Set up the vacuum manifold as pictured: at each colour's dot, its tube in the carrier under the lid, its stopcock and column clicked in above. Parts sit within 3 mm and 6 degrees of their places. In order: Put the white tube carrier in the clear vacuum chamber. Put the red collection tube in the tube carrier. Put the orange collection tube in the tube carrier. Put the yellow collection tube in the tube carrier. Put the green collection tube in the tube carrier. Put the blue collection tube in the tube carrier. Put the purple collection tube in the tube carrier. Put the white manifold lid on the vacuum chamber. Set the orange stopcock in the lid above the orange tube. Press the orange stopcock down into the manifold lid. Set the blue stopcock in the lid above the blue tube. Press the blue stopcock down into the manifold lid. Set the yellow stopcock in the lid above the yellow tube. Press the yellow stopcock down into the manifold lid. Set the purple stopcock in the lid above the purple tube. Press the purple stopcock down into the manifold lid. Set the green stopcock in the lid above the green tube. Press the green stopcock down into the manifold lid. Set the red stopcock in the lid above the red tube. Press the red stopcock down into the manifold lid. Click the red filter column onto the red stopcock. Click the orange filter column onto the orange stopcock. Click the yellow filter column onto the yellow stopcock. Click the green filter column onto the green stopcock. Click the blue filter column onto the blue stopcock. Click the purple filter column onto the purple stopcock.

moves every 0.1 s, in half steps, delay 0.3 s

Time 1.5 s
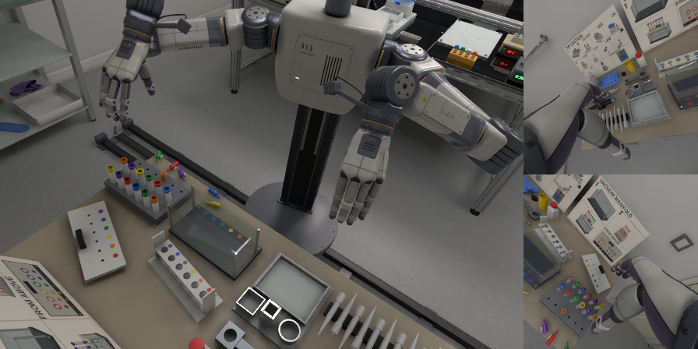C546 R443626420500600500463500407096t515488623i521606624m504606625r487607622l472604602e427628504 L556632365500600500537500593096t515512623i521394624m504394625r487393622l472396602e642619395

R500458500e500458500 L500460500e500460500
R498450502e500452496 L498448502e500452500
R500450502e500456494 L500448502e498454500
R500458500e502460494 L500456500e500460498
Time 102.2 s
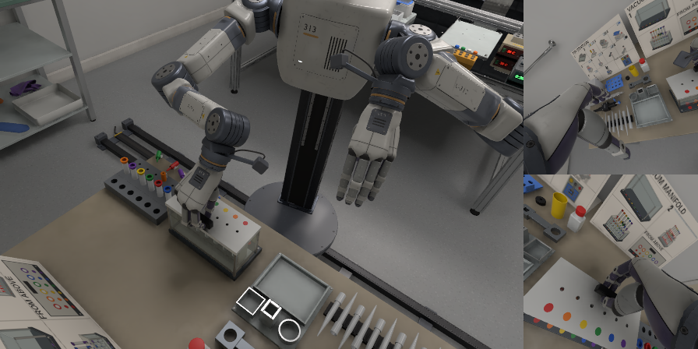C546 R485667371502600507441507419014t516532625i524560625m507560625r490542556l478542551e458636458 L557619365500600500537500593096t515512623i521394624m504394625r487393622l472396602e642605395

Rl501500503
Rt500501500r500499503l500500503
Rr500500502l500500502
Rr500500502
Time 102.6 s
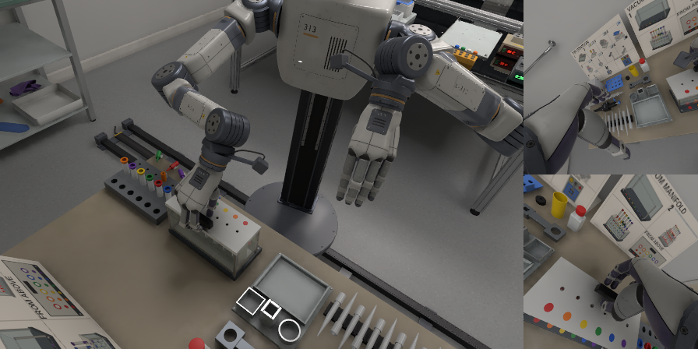C546 R485667371502600507441507419027t515525624i524567625m507568625r490540562l478540556e458636458 L557619365500600500537500593096t515512623i521394624m504394625r487393622l472396602e642605395

hold
Rr500500502l500500501
Rr500500501
hold
Rl501499501
hold
R498496500e496490500 L500496500
R498484500e496478500 L500484500e500484500
R500468500e498464500 L500468500e500468500
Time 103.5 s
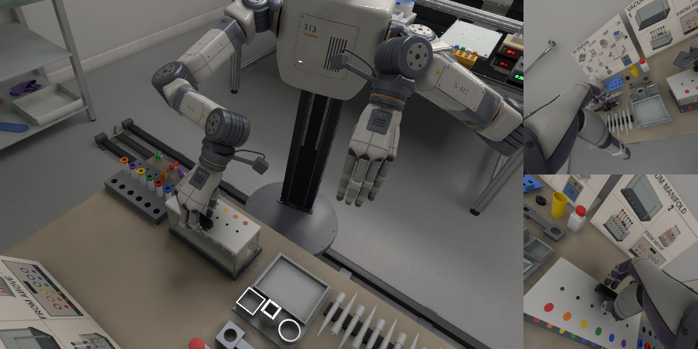C546 R485667371502600507441507419026t516526624i524567625m506568625r490540566l479539560e458636458 L557619365500600500537500593096t515512623i521394624m504394625r487393622l472396602e642605395

R502452502e500454498 L500452500e498456500
R502440502e500448498 L500442502e496448500
R500444500e500450498 L500444502e498448500
R500450498e500452498 L500450500e500452500
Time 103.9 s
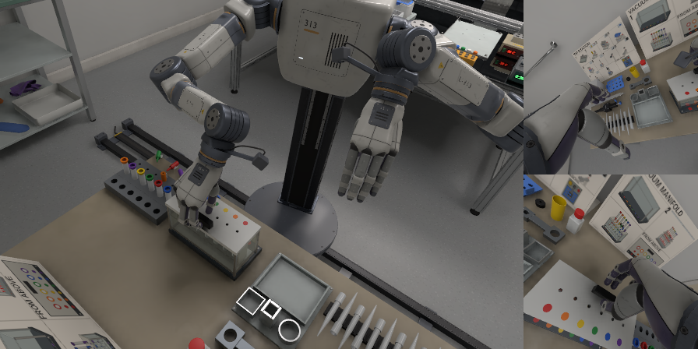C546 R485663371502600507441507419026t516526624i524567625m506568625r490540566l479539560e457632458 L557614365500600500537500593096t515512623i521394624m504394625r487393622l472396602e642602395

R500460500e500458500 L500460498e502458500
R500460500e500460500 L500460498e500460500
R500462500e502460500 L500462500e500460500
R500466500e502460502 L500466502e502460500
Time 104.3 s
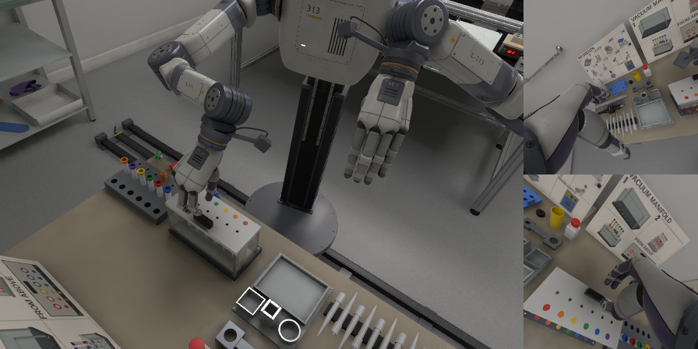C546 R485652371502600507441507419026t516526624i524567625m506568625r490540566l479539560e457622457 L557603365500600500537500593096t515512623i521394624m504394625r487393622l472396602e641592394

R500480500e502470500 L500478502e504472502
hold
hold
hold
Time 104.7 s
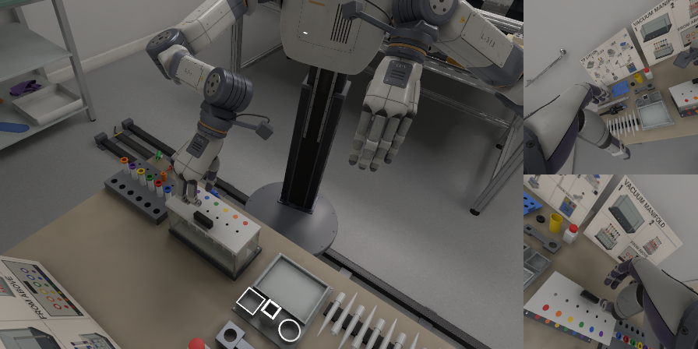C546 R485644371502600507441507419026t516526624i524567625m506568625r490540566l479539560e457614458 L557596365500600500537500593096t515512623i521394624m504394625r487393622l472396602e641584394

hold
hold
R488492521500496500500
R472492542500488500500 L500500500
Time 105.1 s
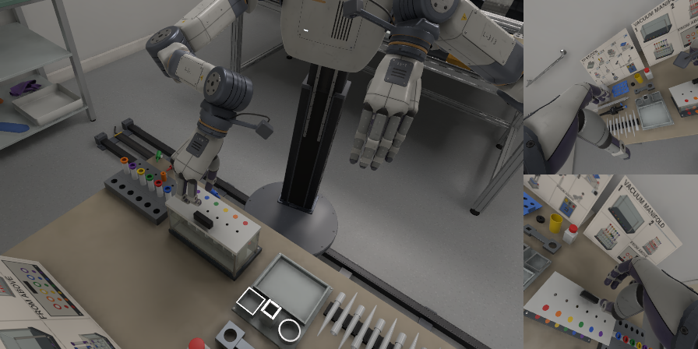C546 R485644371502600507441507419026t516526624i524567625m506568625r490540566l479539560e457612458 L557596365500600500537500593096t515512623i521394624m504394625r487393622l472396602e642583395

R457508565498472500500
R447528578498456500500
R445540586496448500500
R445544584496446500500
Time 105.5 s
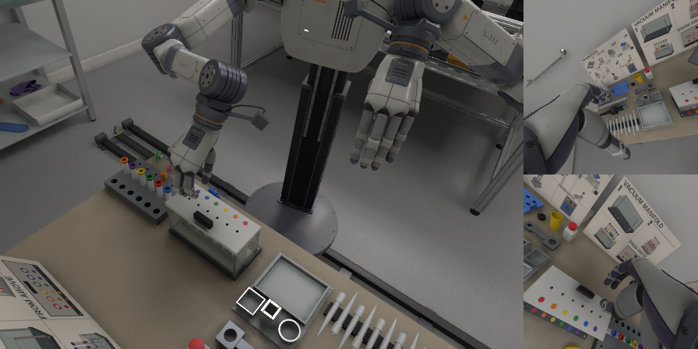C546 R482643376501600507446506416026t516526624i524567625m506568625r490540566l479539560e454613461 L557596365500600500537500593096t515512623i521394624m504394625r487393622l472396602e642583395

R447548582496444498500
R449550580498444498500
R449554578498446498500
R447556578496446498500e468468602
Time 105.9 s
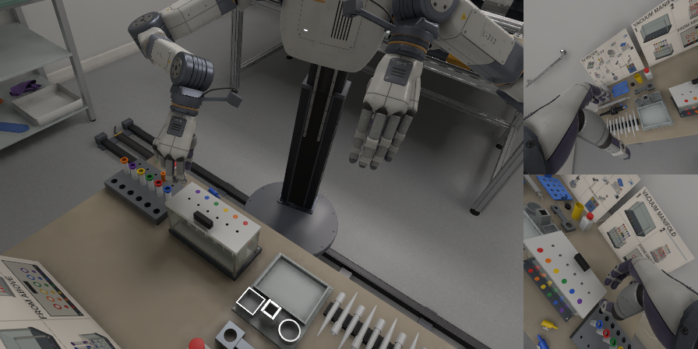C546 R471651393498600505478504402026t516526624i524567625m506568625r490540566l479539560e439615484 L557596365500600500537500593096t515512623i521394624m504394625r487393622l472396602e642583395

R448558576496446498500
R448562574496446498500
R452568572498446496500
R457568565498450496500
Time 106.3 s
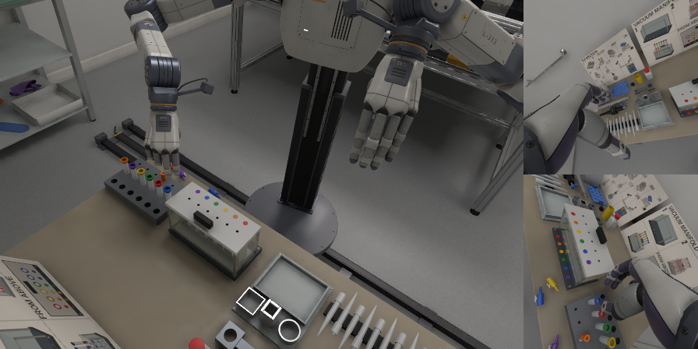C546 R462662409498600502517502401026t516526624i524567625m506568625r490540566l479539560e431611507 L557596365500600500537500593096t515512623i521394624m504394625r487393622l472396602e642583395

R466562549498466498500
R477550532500484500500
R489530517
hold
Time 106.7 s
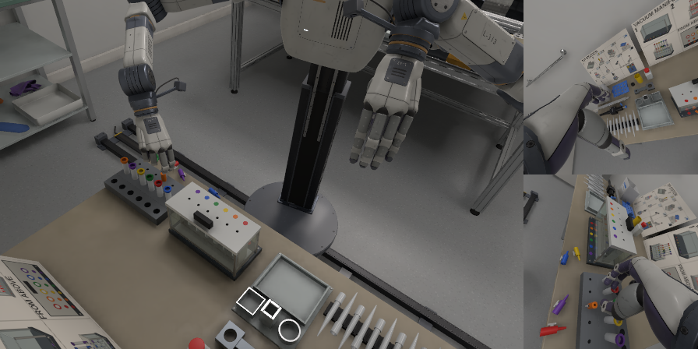C546 R453675423500600500549500413026t516526624i524567625m506568625r490540566l479539560e429607520 L557596365500600500537500593096t515512623i521394624m504394625r487393622l472396602e642583395

hold
hold
hold
R500514498500498500500t499504500i500496500m500495500
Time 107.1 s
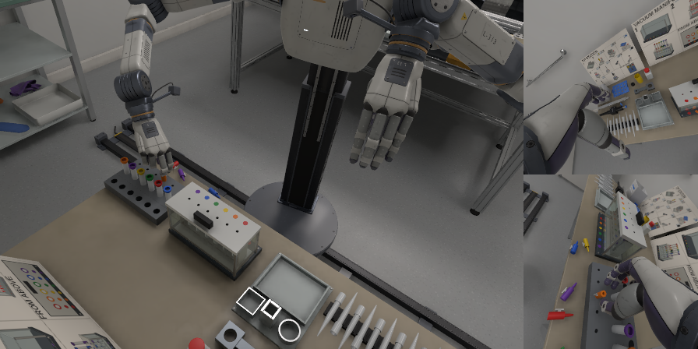C546 R450680426500600500553500415026t516526624i524567625m506568625r490540566l479539560e429608522 L557596365500600500537500593096t515512623i521394624m504394625r487393622l472396602e642583395

R500528496
R500532496m500495500
R500526498t500503500i499496500m500495500
R502516500t500503500m500495500
Rt500503500i500496500m500495500
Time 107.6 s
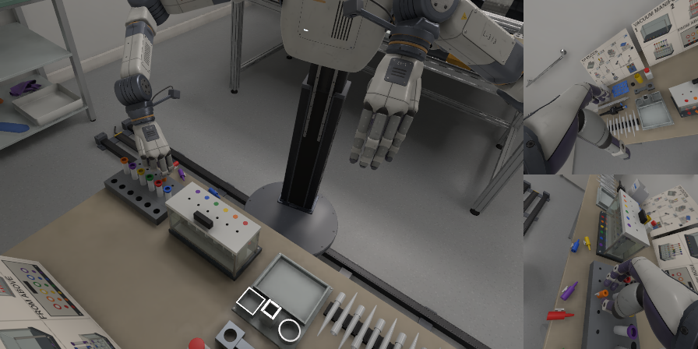C546 R450684425500600500553500415019t515530624i524564625m506563625r490540566l479539560e430609521 L557596365500600500537500593096t515512623i521394624m504394625r487393622l472396602e642583395

Rt500503500i500496500m500495500
Rt500503500i500496500m500495500
Rt500504500i500496500m500495500
Rt500499500i500496500m500500499
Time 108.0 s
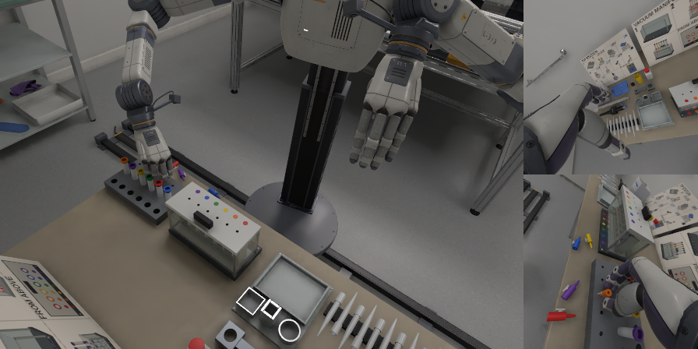C546 R451687425500600500553500415011t515533624i524560625m506558625r490540566l479539560e430611520 L557596365500600500537500593096t515512623i521394624m504394625r487393622l472396602e642583395

Ri500496500m500501499
Rt500503499i499500500m500497499
Rt501509498i499499499m500495499r500500499l500500499
Rt501510498r500500497l500500497
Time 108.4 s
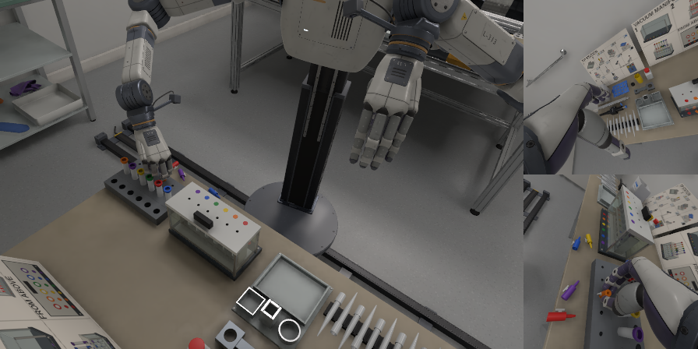C546 R451686425500600500553500415008t515533625i524555625m507556625r490540566l479539560e430611521 L557596365500600500537500593096t515512623i521394624m504394625r487393622l472396602e642583395

Rt501510498i500497499m499495498l501500497
Rm499494497r500500497
Ri499496499m499493497r500500497l501501497
R500488500i499496498
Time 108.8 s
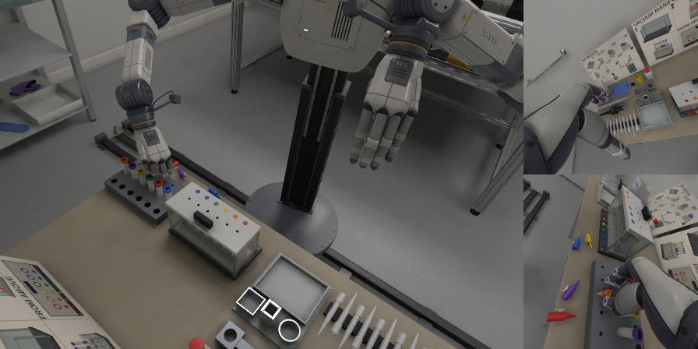C546 R451686425500600500553500415006t515535624i523556625m507555626r490540564l479539558e430611521 L557596365500600500537500593096t515512623i521394624m504394625r487393622l472396602e642583395

R500466500r500500497l500500498
R511440489t500508497m500494497r500500497l500500498
R528422472
R544418451
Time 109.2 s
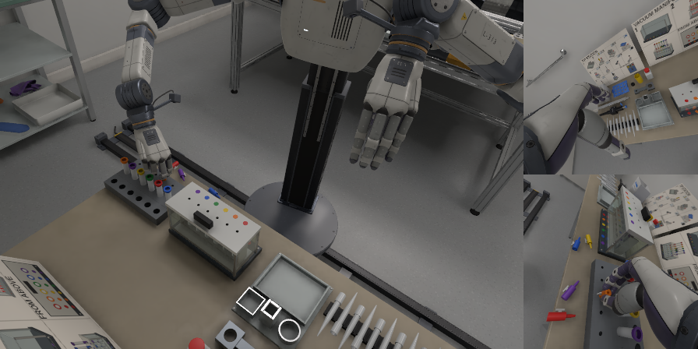C546 R451685425500600500553500415005t515535625i524556625m506555626r490540561l479540555e430611521 L557596365500600500537500593096t515512623i521394624m504394625r487393622l472396602e642583395

R557426438i499497499r500501498l500501498
R564436431e506506432
R568440427
R568446425r500501499l500501499
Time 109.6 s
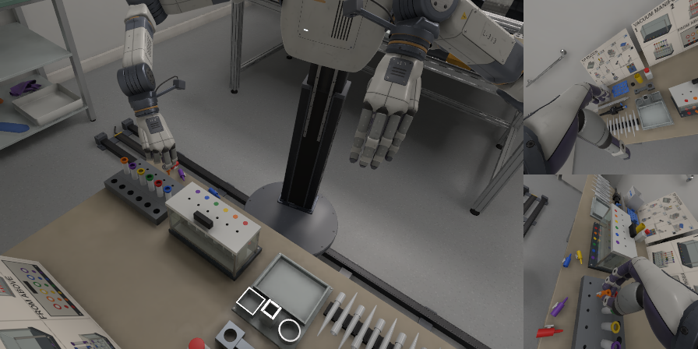C546 R457670418500600500553500415005t515535624i524555625m507554625r490540559l479540553e429608518 L557596365500600500537500593096t515512623i521394624m504394625r487393622l472396602e642583395

R570452425
R572456424498502500500
R575460422t499508498r499502499
R575466420
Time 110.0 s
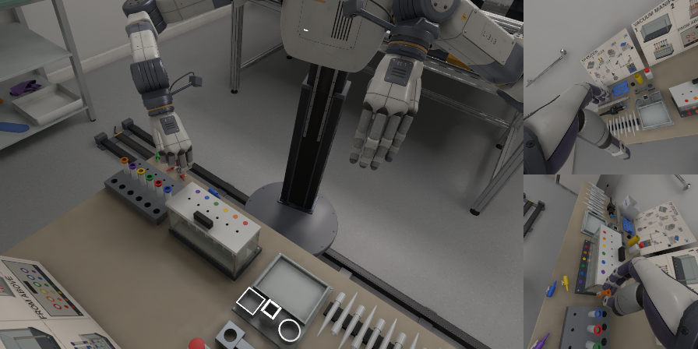C546 R470659404500600500553500415005t515535624i523556625m507554625r490541557l478541551e431610503 L557596365500600500537500593096t515512623i521394624m504394625r487393622l472396602e642583395

R575472418500500502500
R577486418e552496406
R577504420t500509497
R562524435t500510497m499494497
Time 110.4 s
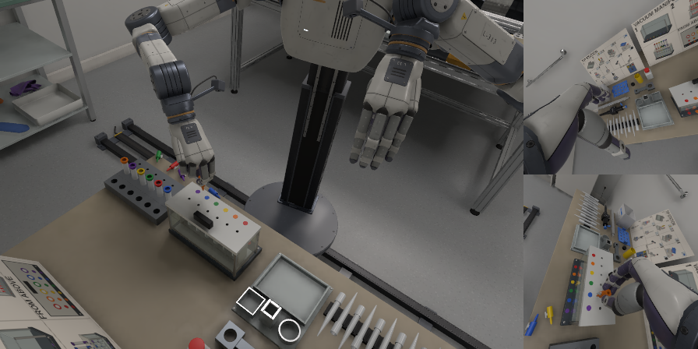C546 R485651388500600500553500415006t515534624i523556625m507554625r490543556l478542551e438612485 L557596365500600500537500593096t515512623i521394624m504394625r487393622l472396602e642583395

R540538457t500512497i499496499m499493497
R518536479t500512496m499492496
R506522495t500509497m500493497
Rt499507498i500496499m500494497
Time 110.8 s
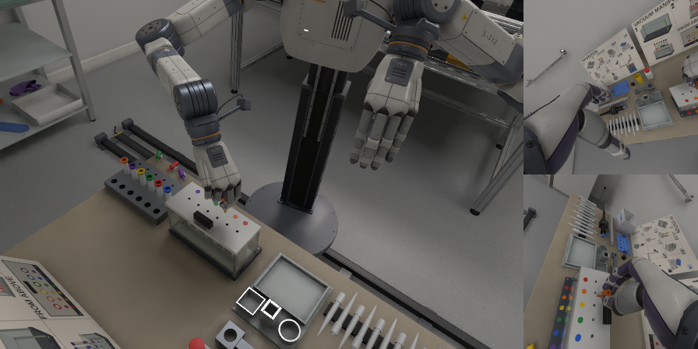C546 R498653373499600501553501415005t515535624i523556625m506554625r490543556l478542551e449612467 L557596365500600500537500593096t515512623i521394624m504394625r487393622l472396602e642583395

hold
Ri500497499
hold
R498504500496500502500
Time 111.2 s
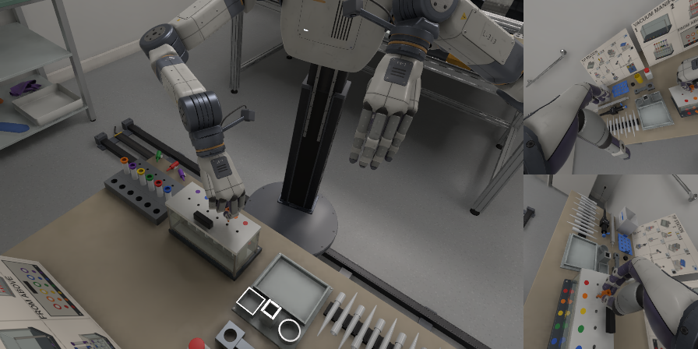C546 R500657371499600500553500415005t515535624i524555625m506554626r490543556l478542551e452614465 L557596365500600500537500593096t515512623i521394624m504394625r487393622l472396602e642583395

R496508500 L500500500
R496510500496498502500
R498510498
R500512500t500509497i499498499
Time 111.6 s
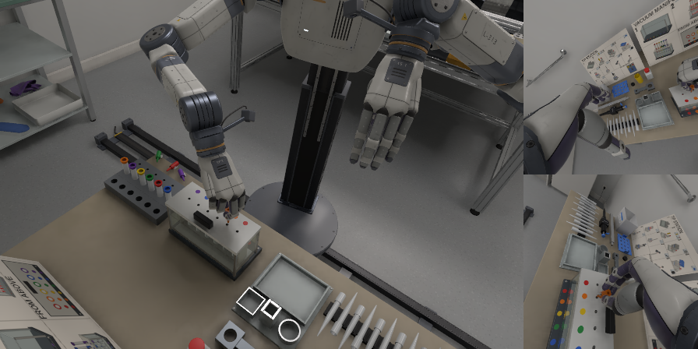C546 R500657371498600498553499415005t515534624i524555625m506554626r490543556l478542551e451615465 L557596365500600500537500593096t515512623i521394624m504394625r487393622l472396602e642583395

R502514500
R500514500t500510497m499493496
R500512500i499497499
R500512500
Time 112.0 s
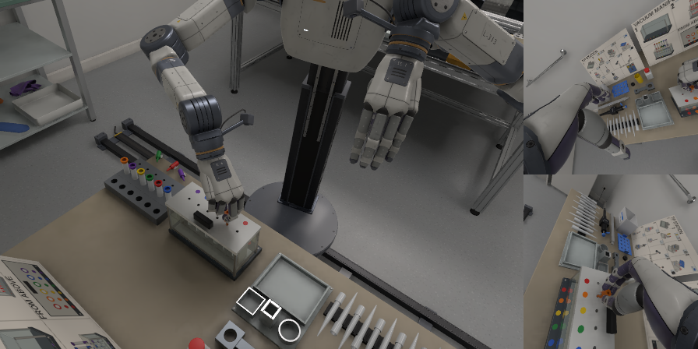C546 R499659371498600497553499415005t515535624i524555625m506554626r490543556l478542551e451616466 L557596365500600500537500593096t515512623i521394624m504394625r487393622l472396602e642583395

R500512500i499496499
hold
hold
hold
